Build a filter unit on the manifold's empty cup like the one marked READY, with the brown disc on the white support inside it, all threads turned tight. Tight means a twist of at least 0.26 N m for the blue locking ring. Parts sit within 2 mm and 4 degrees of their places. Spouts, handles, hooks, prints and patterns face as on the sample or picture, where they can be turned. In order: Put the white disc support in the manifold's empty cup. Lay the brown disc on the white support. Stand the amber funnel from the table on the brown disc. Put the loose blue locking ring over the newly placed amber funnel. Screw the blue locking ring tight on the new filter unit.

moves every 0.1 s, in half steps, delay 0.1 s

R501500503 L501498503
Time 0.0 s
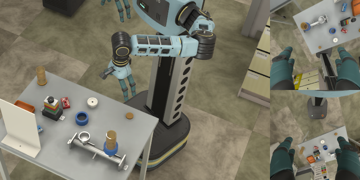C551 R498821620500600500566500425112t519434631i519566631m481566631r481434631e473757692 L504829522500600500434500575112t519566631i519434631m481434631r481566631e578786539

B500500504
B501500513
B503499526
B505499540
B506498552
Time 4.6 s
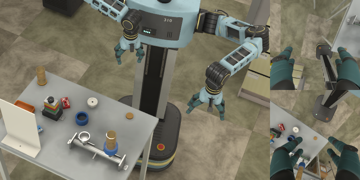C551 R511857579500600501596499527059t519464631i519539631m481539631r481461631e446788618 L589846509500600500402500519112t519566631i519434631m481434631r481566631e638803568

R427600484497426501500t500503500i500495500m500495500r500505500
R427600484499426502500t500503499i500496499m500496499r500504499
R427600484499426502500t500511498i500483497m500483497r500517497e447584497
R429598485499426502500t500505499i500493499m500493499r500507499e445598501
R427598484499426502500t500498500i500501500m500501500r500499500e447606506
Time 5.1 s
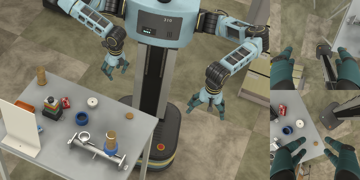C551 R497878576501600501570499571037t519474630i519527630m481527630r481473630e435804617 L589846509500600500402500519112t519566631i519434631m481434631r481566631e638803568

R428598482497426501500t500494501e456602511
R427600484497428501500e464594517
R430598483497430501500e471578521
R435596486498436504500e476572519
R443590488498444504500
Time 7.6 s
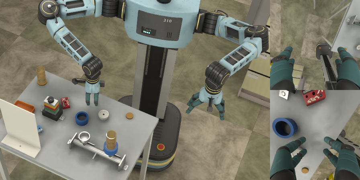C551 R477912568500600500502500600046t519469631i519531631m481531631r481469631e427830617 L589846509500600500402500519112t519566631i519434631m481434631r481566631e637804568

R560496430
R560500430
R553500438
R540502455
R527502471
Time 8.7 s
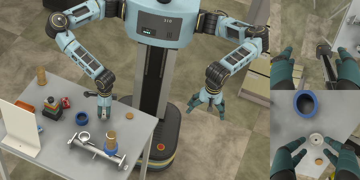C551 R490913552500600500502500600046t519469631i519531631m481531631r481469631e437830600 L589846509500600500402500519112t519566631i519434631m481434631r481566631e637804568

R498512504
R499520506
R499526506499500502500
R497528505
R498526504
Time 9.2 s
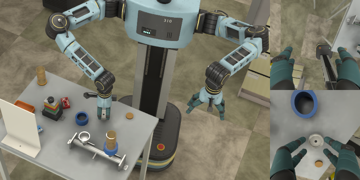C551 R490916552500600500502500600046t519469631i519531631m481531631r481469631e438831600 L589846509500600500402500519112t519566631i519434631m481434631r481566631e637804568

R500520504
R501514503
hold
hold
hold
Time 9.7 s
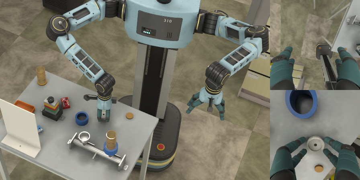C551 R490920552499600500502500600046t519469631i519531631m481531631r481469631e438833599 L589846509500600500402500519112t519566631i519434631m481434631r481566631e637804568

Rt500505500i500496500m500496500r500504500
hold
Rt500505500i500496500m500496500r500504500
Rt500505500i500496500m500496500r500504500
Rt500505500i500496500m500496500r500504500
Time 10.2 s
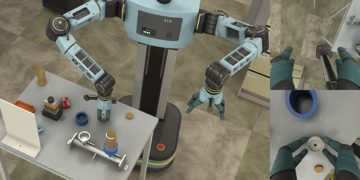C551 R490920552499600500502500600036t519475631i519527631m481527631r481473631e438833599 L589846509500600500402500519112t519566631i519434631m481434631r481566631e637804568

Rt500505500i500496500m500496500r500504500
Rt500499500i500501500m500496500r500504500
Rm500501500r500504500
Rr500504500
Rt500503500i500497500m500497500r500502500
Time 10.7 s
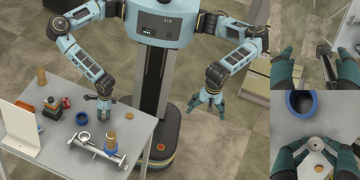C551 R490920552499600500502500600037t519475631i519528631m481526631r481478631e438833599 L589846509500600500402500519112t519566631i519434631m481434631r481566631e637804568

Rt500507498i500490498m500490498r500508498
Rt500511497i500484496m500483496r500513496
Rm500486496
Rt500507498i500489497m500490497r500510497
hold
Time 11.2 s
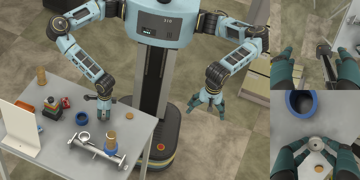C551 R490920552499600500502500600032t519478630i519525631m481522631r481479631e438833599 L589846509500600500402500519112t519566631i519434631m481434631r481566631e637804568

hold
R499496502
R499492502
R498480499500496500500
R497468494500492500500
R491452479500484500500
R485440465500474500500
R476430447500462500500e508472493
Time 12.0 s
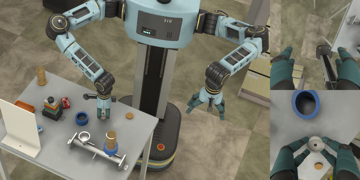C551 R489914550500600500497500600032t519478630i519525631m481522631r481479631e438830600 L589846509500600500402500519112t519566631i519434631m481434631r481566631e637804568

R470422432500452500500e514470487
R466418423500444500500
R463416417500440500500t499508498i500487496m500488496r500512496
R462420414500438500500t499509498i500485496m500486496r500514495
R463428412500436500500t499510497i500484495m500485495
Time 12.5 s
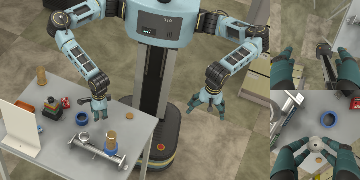C551 R482899536500600500463500593031t519478631i519525631m481522631r481480631e441825597 L589846509500600500402500519112t519566631i519434631m481434631r481566631e638803568

R463440412497436501500
R463456412497436501500
R463474417497440501500
R466490423499444502500
R470504437499454502500
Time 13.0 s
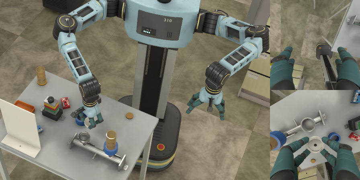C551 R475889518500600500427500569031t519478630i519525631m481522631r481480630e450826589 L589846509500600500402500519112t519566631i519434631m481434631r481566631e638803568

R478510452497464501500
R485512469497476501500
R491510484497486501500
R496508495t500508498i500487496m500488496r500511496
Rt500506498i500490497m500491497r500509497
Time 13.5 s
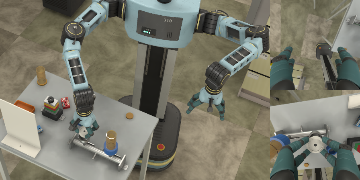C551 R471891509500600500414500552031t519478630i519525631m481522631r481480630e456828584 L589846509500600500402500519112t519566631i519434631m481434631r481566631e638803568

hold
hold
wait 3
R501500503
R501504503
R503508504
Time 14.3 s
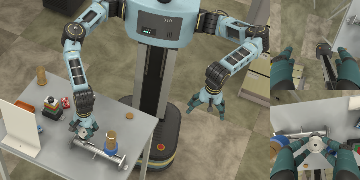C551 R471891509500600500414500552032t519478630i519525631m481522631r481480630e456829584 L589846509500600500402500519112t519566631i519434631m481434631r481566631e638803568

R503514504
R502518505
R500524504
R500524504
R501522503
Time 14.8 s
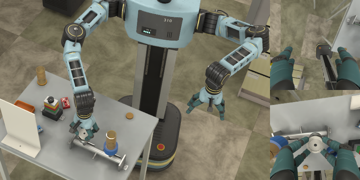C551 R471895509500600500414500552032t519478630i519525631m481522631r481480630e456830584 L589846509500600500402500519112t519566631i519434631m481434631r481566631e638803568

R501516503
R501512503
hold
hold
Rt499506499i501488497m501489497r501510497
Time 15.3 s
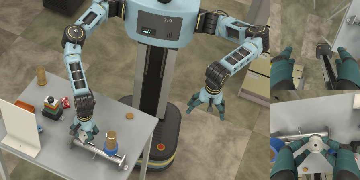C551 R471898509500600500414500552032t519478630i519525630m481523630r481480630e456831584 L589846509500600500402500519112t519566631i519434631m481434631r481566631e638803568

Rt499507498i501486496m501487496r501512496
Rt499509498i501485496m501486495r501513495
Ri501484496m501485495r501514495
Rt500507499i501487497m501488497r501511497
Rt500494503i501500502m501502502r501497502
Rt500479504i500520505m500522505r500476505
Rt500466502i500536502m500539502r500459502
Rt500464498i500534499m500536499r500462499
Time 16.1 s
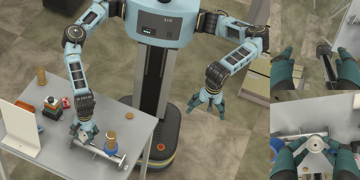C551 R471898509500600500414500552065t519459635i519540635m481539635r481462635e456832584 L589846509500600500402500519112t519566631i519434631m481434631r481566631e638803568

Ri500523497m500524497
Rt500487497i500513496m500514496r500486496
Ri500507498
hold
R498496504t500512500i500489500m500489500r500511500
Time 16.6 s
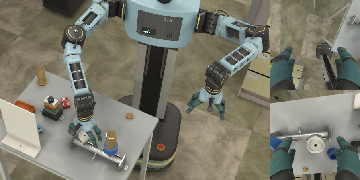C551 R471898509500600500414500552112t519434631i519565631m481565631r481435631e456832584 L589846509500600500402500519112t519566631i519434631m481434631r481566631e638803568

R499490502i500488500m500488500
R502478505t500511500i500489500m500488500r500512500
R506464510t500510499i500490499m500490499r500510499
R515446519t500511498i500490500m500489499r500511499
R525432529t500511493i500489495m500489493r500511493
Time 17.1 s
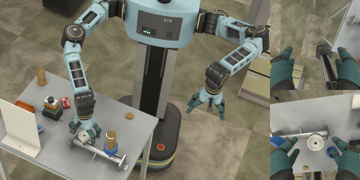C551 R472894510500600500414500551081t519452631i519549631m481549631r481452631e455829585 L589846509500600500402500519112t519566631i519434631m481434631r481566631e638803568

R540432544t500515485i500488488m500487487r500513487
R555444559t500516484i500484484m500483483r500516483e477458522
R567470570t500510492i500488491m500489493r500511493e477468522
R578498580t500508498i500483495m500484495r500516495
R584526585t500502497i500496494m500497495r500504495
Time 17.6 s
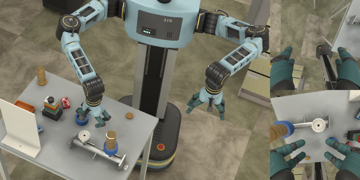C551 R483884520499600499414500551042t519471616i519530618m481529618r481471618e449822590 L589846509500600500402500519112t519566631i519434631m481434631r481566631e638803568

R585548588r500501495
R585562588t500498499i500504499m500503499r500497499
R585568588t500509495i500488494m500488494r500512494
R585572588t500499500i500501500m500501500r500499500
R585572588t500504497i500493496m500494496r500506496
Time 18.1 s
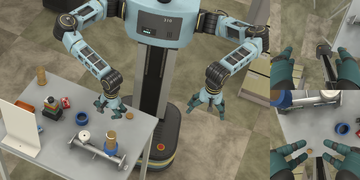C551 R500896537499600499414500552029t518477611i519522612m481522612r481479612e447824591 L589846509500600500402500519112t519566631i519434631m481434631r481566631e638803568

R583572587t500495501i500506500m500506501r500493501
R583570587
R578570580m500505501
R570570573
R557564559r500499500e536526474
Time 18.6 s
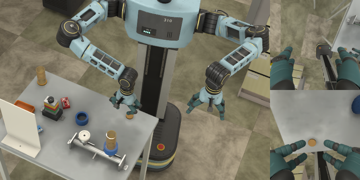C551 R516910553499600499414500552039t518472612i519528612m481527612r481472613e452829587 L589846509500600500402500519112t519566631i519434631m481434631r481566631e638803568

R542558545
R525546529
R512534515
R505520507
hold
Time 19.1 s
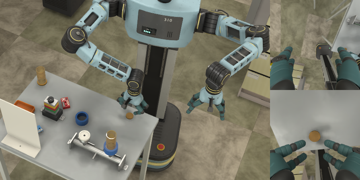C551 R522919559500600500414500551039t518472612i519528612m481528612r481472613e456833584 L589846509500600500402500519112t519566631i519434631m481434631r481566631e638803568

hold
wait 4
R496498503
hold
hold
hold
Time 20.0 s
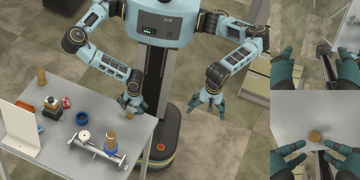C551 R521920559500600500414500552039t518472612i519528612m481528612r481472613e456833584 L589846509500600500402500519112t519566631i519434631m481434631r481566631e638803568

hold
R501504503
R501508503
R501516503
R501522503
R501528503
R501532503
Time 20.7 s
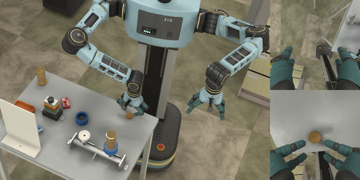C551 R522922559500600500414500552039t518472612i519528612m481528612r481472613e457835583 L589846509500600500402500519112t519566631i519434631m481434631r481566631e638803568

R501528503
R501522503
R499514502
R499510502
hold
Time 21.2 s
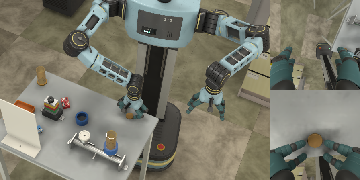C551 R522927559500600500414500552039t518472612i519528612m481528612r481472613e458838583 L589846509500600500402500519112t519566631i519434631m481434631r481566631e638803568

hold
hold
Rt500503497i500497497m500497497r500503497
Rt500509497i500491497m500491497r500509497
Rt500510498i500491497m500491497r500509497
Rt500499500i500500499m500500499r500500499
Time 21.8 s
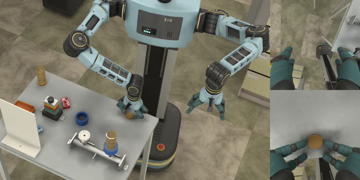C551 R522928559500600500414500552030t518477610i519523610m481523610r481477610e458838583 L589846509500600500402500519112t519566631i519434631m481434631r481566631e638803568

Rt500500498i500498497m500499497r500501497
Ri500497497m500499498r500501498
Rt500505497i500494497m500495497r500505497
Rt500504499i500495498
Ri500497499m500498499r500502499
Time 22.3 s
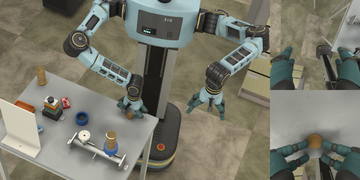C551 R522928559500600500414500552024t518480607i519520607m481519607r481481607e458838583 L589846509500600500402500519112t519566631i519434631m481434631r481566631e638803568

Ri500498500m500499500
Rt500502500m500500501r500500501
hold
Ri500497499m500499500r500501500
R499498502t500503499i500495498m500498499r500502499
R499496502m500497499r500503499
R499490502t500504498i500494498m500497499r500503499
R497484501t500502499i500496499m500500501r500500501
R491474495i500497499m500502501r500498501
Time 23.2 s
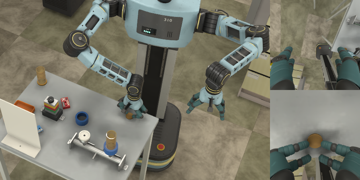C551 R522927559500600500414500552023t518481609i519520608m481515606r481484607e458837583 L589846509500600500402500519112t519566631i519434631m481434631r481566631e638803568

R481462488
R467452473
R451442456t500503499i500496498m500499500r500501500
R434436440
R421432427
